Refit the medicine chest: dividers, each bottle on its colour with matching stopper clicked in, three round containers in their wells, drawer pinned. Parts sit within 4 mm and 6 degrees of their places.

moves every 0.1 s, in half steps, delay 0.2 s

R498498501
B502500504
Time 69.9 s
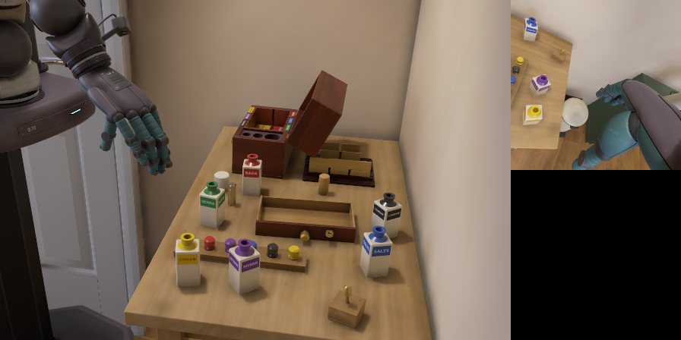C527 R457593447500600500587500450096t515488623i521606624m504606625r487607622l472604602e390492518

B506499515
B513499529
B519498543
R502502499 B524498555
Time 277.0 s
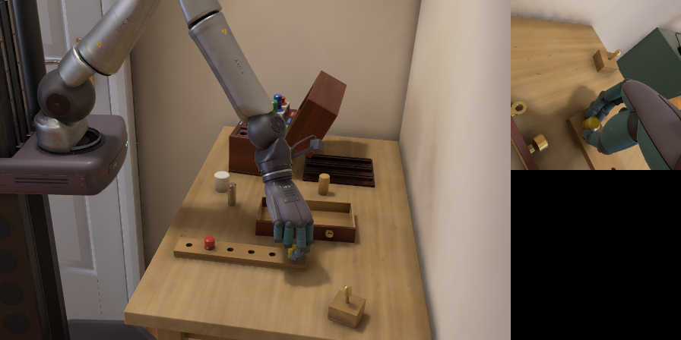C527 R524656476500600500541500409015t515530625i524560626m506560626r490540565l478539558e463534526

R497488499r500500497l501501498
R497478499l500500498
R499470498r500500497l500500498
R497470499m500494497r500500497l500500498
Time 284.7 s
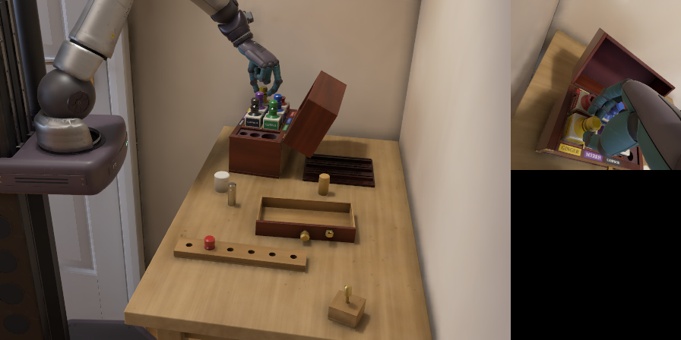C527 R510623617501600499592499460026t515526624i524567625m506567625r490541562l479539556e441527561

Rr500500502l501499502
Rl500500502
R498486497t500490500i500510500m501510500r500499501
R498464494r500499501l500500501
R504446476500496500500
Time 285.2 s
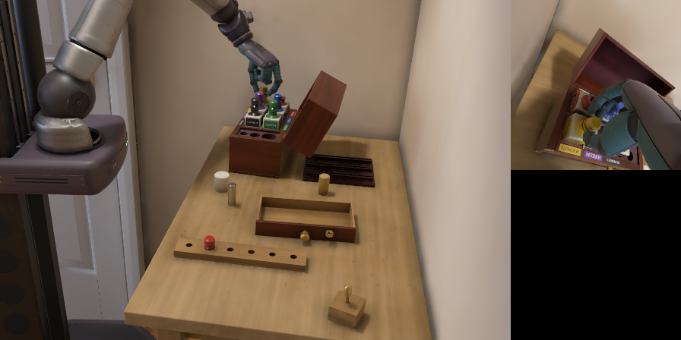C527 R510623617501600499592499460029t515524624i524569625m506569626r490541565l478539559e441527561

R512438448500488500500m500503500
R520440416500482500500
R527446393500476500500
R531454381500474500500
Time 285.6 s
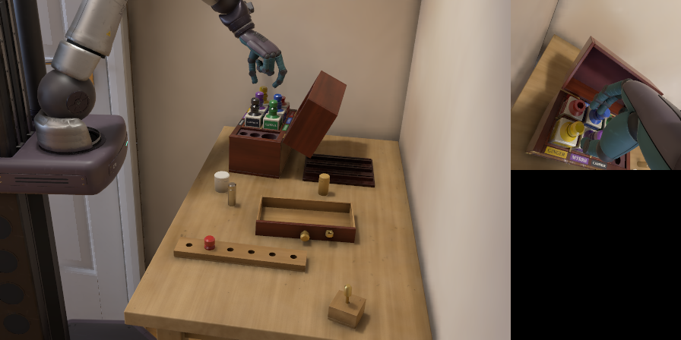C527 R512613610501600499594499466046t515516624i524577625m507577626r490540566l478539560e437522553

R532460375500472500500
R531464374500472500500
R531468374500472500500
R530472372500472500500
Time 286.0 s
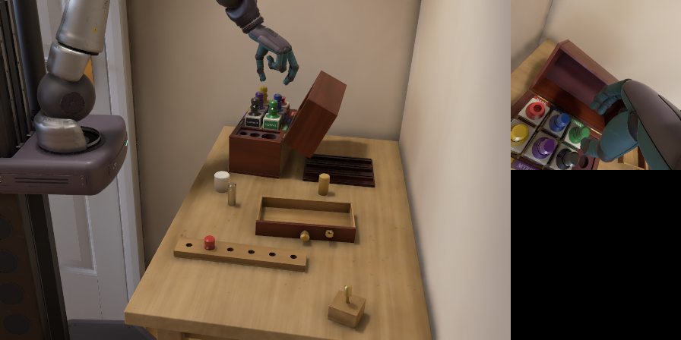C527 R519605586501600500599499483046t515516624i524577625m506577626r490540566l478539560e429516539

R529474370500472500500
R523480369500472500500
R515488367500472500500
R507496365500474500500
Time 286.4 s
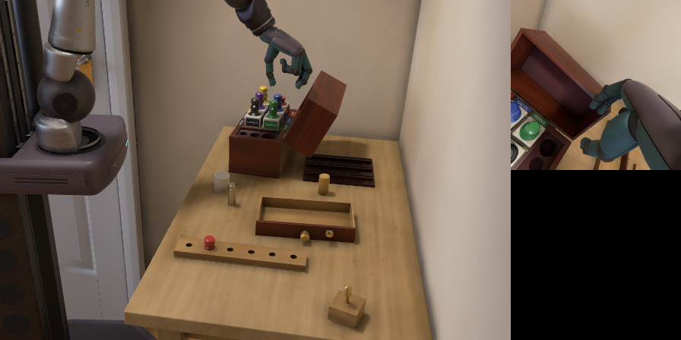C527 R523602567500600500600500498046t515516624i524577625m506577626r490540566l478539560e421514531

R495506366500474500500
R485516368500476500500
R475526371500478500500
R467534377499482498500
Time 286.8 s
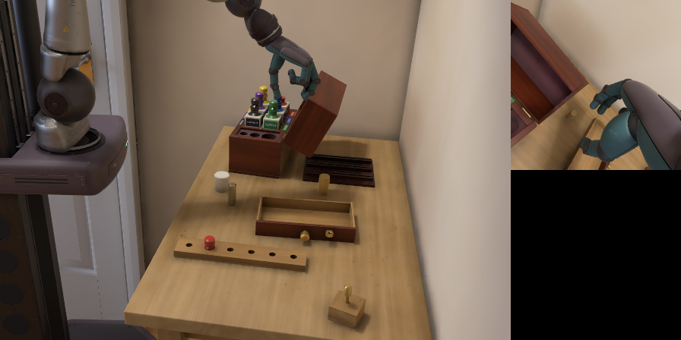C527 R523603541500600500599500515046t515516624i524577625m506577626r490540566l478539560e417513526

R455542381500484500500
R446550390500486500500
R441558395500488500500
R433564403500490500500
